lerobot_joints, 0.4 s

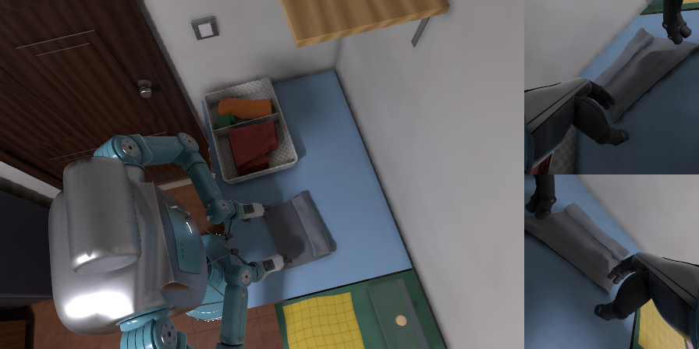R joints 17 35 -60 122 -9 -79 67, 364 -129 848, 7 0 -100, 100 1 7, 57, tips 15 10 124, 22 83 126, 4 82 125. L joints 30 26 -77 117 -9 -88 78, 358 62 847, 7 0 -100, -100 0 -7, 57, tips 15 -10 124, 21 -83 126, 4 -82 125. Torso joints 382. Base. Camera 363 -256 2044, 5 37 -93, 95 -32 -7
{"right_j1.pos": 16.9, "right_j2.pos": 34.9, "right_j3.pos": -59.8, "right_j4.pos": 122.1, "right_j5.pos": -9.2, "right_j6.pos": -79.3, "right_j7.pos": 66.6, "right_grip.pos": 60, "right_thumb_x.pos": 14.6, "right_thumb_y.pos": 10.2, "right_thumb_z.pos": 123.8, "right_index_x.pos": 21.6, "right_index_y.pos": 83.0, "right_index_z.pos": 125.6, "right_middle_x.pos": 4.3, "right_middle_y.pos": 82.3, "right_middle_z.pos": 125.1, "left_j1.pos": 30.2, "left_j2.pos": 26.1, "left_j3.pos": -76.8, "left_j4.pos": 116.5, "left_j5.pos": -8.7, "left_j6.pos": -88.2, "left_j7.pos": 78.4, "left_grip.pos": 60, "left_thumb_x.pos": 14.6, "left_thumb_y.pos": -10.3, "left_thumb_z.pos": 124.1, "left_index_x.pos": 21.4, "left_index_y.pos": -82.8, "left_index_z.pos": 125.7, "left_middle_x.pos": 3.5, "left_middle_y.pos": -82.3, "left_middle_z.pos": 125.3, "t1.pos": 381.9, "forward.pos": 0.0, "left.pos": 0.0, "turn_left.pos": 0.0}

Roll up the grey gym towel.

{"right_j1.pos": 19.3, "right_j2.pos": 33.6, "right_j3.pos": -58.4, "right_j4.pos": 118.8, "right_j5.pos": -6.5, "right_j6.pos": -77.8, "right_j7.pos": 65.2, "right_grip.pos": 59, "right_thumb_x.pos": 15.6, "right_thumb_y.pos": 10.8, "right_thumb_z.pos": 124.8, "right_index_x.pos": 20.7, "right_index_y.pos": 82.6, "right_index_z.pos": 125.8, "right_middle_x.pos": 4.3, "right_middle_y.pos": 81.8, "right_middle_z.pos": 125.6, "left_j1.pos": 31.8, "left_j2.pos": 25.4, "left_j3.pos": -75.0, "left_j4.pos": 113.4, "left_j5.pos": -6.6, "left_j6.pos": -85.9, "left_j7.pos": 77.0, "left_grip.pos": 58, "left_thumb_x.pos": 15.0, "left_thumb_y.pos": -11.0, "left_thumb_z.pos": 124.4, "left_index_x.pos": 21.2, "left_index_y.pos": -82.3, "left_index_z.pos": 125.6, "left_middle_x.pos": 3.6, "left_middle_y.pos": -83.1, "left_middle_z.pos": 125.8, "t1.pos": 381.9, "forward.pos": 0.1, "left.pos": 0.0, "turn_left.pos": 0.0}
